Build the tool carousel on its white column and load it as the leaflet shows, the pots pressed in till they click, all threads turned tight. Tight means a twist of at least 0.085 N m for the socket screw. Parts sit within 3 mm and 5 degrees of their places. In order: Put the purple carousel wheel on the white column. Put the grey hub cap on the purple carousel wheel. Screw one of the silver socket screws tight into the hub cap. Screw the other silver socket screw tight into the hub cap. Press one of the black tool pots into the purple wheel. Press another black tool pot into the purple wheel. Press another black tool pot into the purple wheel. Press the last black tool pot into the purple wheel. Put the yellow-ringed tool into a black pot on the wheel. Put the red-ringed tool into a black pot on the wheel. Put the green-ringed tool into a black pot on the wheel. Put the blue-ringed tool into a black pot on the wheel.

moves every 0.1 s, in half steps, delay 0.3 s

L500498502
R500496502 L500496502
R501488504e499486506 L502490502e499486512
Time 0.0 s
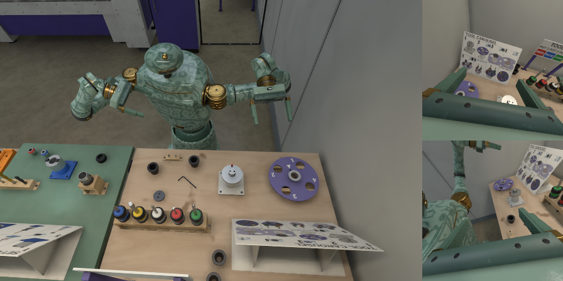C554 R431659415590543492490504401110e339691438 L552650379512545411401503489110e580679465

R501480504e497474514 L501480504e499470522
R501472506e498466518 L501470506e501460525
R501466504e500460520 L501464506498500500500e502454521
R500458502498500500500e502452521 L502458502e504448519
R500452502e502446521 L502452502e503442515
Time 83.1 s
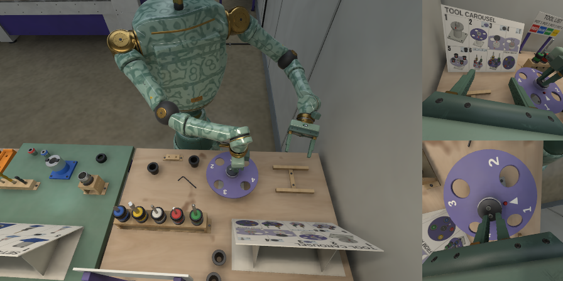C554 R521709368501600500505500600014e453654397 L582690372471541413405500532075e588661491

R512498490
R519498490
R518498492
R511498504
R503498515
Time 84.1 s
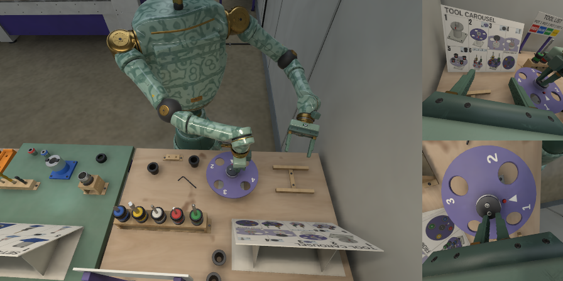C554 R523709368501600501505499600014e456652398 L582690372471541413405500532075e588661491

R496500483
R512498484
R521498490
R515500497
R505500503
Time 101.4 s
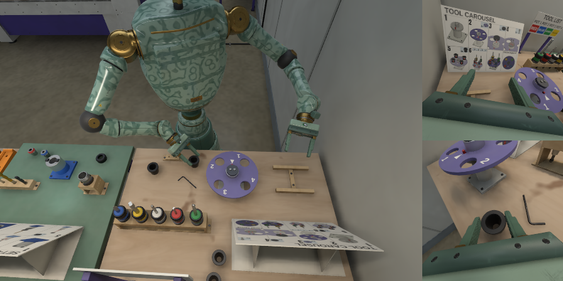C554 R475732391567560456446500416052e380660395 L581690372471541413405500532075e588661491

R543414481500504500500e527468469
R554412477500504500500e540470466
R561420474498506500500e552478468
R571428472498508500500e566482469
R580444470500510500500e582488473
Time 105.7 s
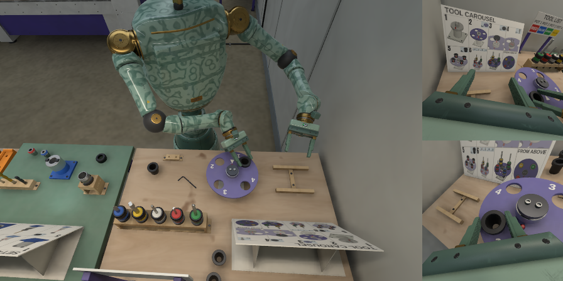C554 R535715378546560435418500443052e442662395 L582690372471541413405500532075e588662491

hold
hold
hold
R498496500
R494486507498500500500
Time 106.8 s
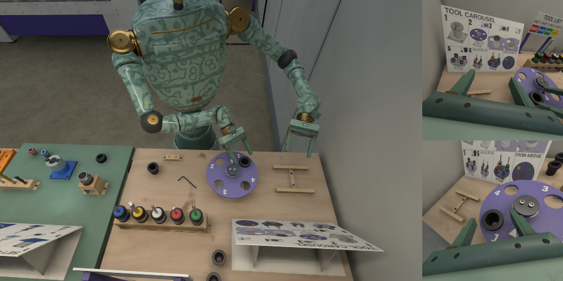C554 R531709380545560434418500443074e438662393 L582690372471541413405500532075e588661491

R397516474502510500500
R397518482500510500500
R396518490500508502500
R395518496502508502500
R395518502502508500500
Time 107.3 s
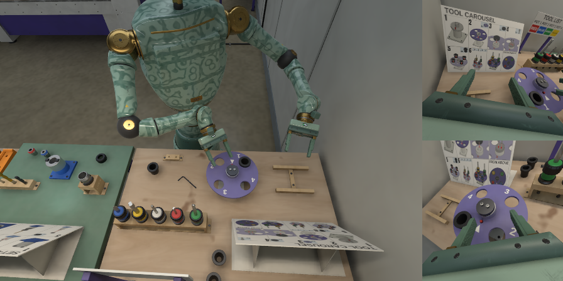C554 R504707373540561431413500450074e411661387 L581690372471541413405500532075e588661491

R396524508500508500500
R399528511500506500500e421488518
R399530515502506500500
R400530517502508500500
R401530522
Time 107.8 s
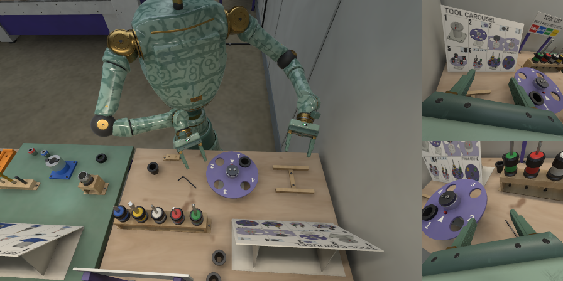C554 R475713373535562429410500456074e387659391 L581690372471541413405500532075e588661491

R401528524500506502500
R403526524500506502500
R405526525500506500500
R406526527502506500500e446470531
R413522526502504500500e455470527
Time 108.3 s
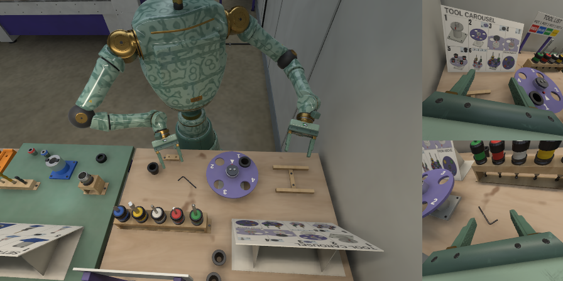C554 R450720378531562428408500460074e370655398 L581690372471541413405500532075e588661491

R435516517500504500500
R457512511
R480506506
R494500501
hold
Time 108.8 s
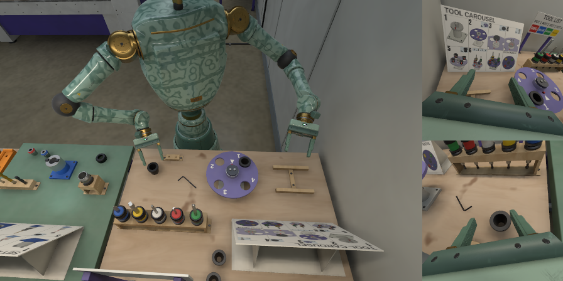C554 R425727385528563427407500464074e355647407 L581690372471541413405500532075e588662491

hold
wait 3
R502500500
hold
hold
hold
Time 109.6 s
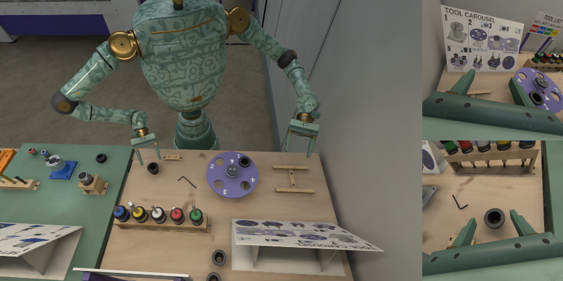C554 R424727385527563427406500465074e355647407 L581690372471541413405500532075e588662491

R502508492
R502518482
R504522480
R505522485502500500485
R504514491
R501506496
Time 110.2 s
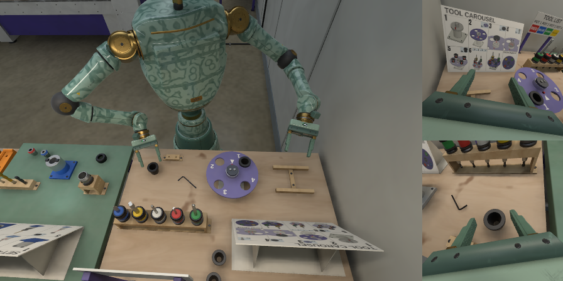C554 R424729383527563427406500465074e356648406 L581690372471541413405500532075e588662491

hold
hold
R500500502500500500460
R500500502500500500460
R500500500500500500490
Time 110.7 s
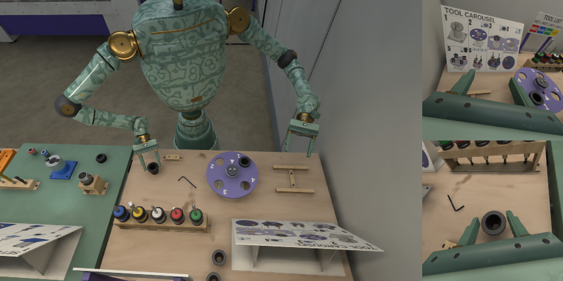C554 R425733381527563427406500465059e358649405 L581690372471541413405500532075e588662491

R500500500500500500490
R500500500500500500490
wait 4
R500484500
R506466499500498500500
R537456500500492500500
R570450499500486500500
R593452497498482500500e536506467
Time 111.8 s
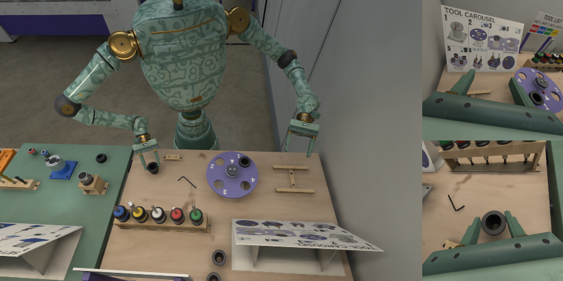C554 R425730381527563428407500465052e356647406 L581690372471541413405500532075e588662491

R600458499498480498500
R602458499500480498500
R600458501500480500500
R600460499500480500500
R602460499500480500500e569502455
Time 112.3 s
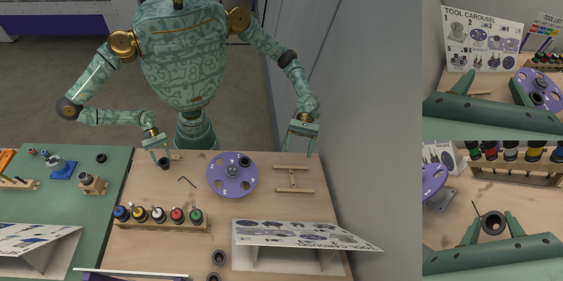C554 R447718380538563432413500451052e366649397 L581690372471541413405500532075e588661491

R600460499500480500500e573494456
R600460499500480500500
R602464501500478500500
R602468501500478500500
R602482501500480498500
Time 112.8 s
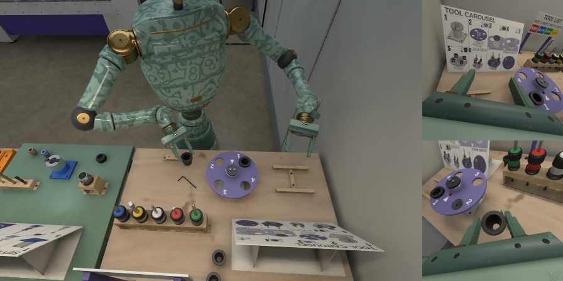C554 R473708380549563440422500437052e381650388 L581690372471541413405500531075e588662491

R598496501500480498500
R574502499500484500500
R545504499500490500500
R520504500
hold
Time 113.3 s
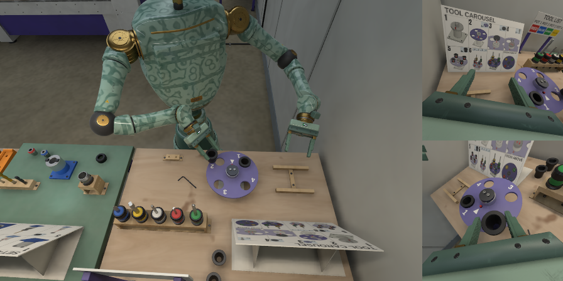C554 R503702380560563451437500422052e405648381 L582690372471541413405500531075e588661491

hold
hold
hold
R498500502
hold
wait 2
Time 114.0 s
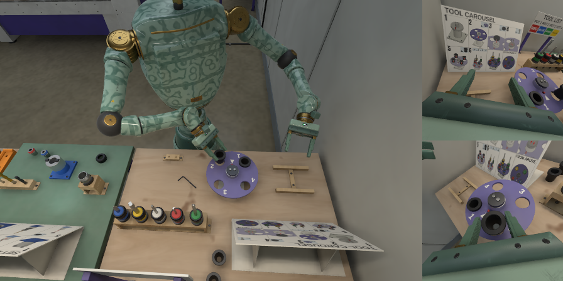C554 R507702380562563453440500420052e408648381 L581690372471541413405500532075e588661491

R500508500
R502518498
R502528498
R500532500
R500534502
R500532502e505512505
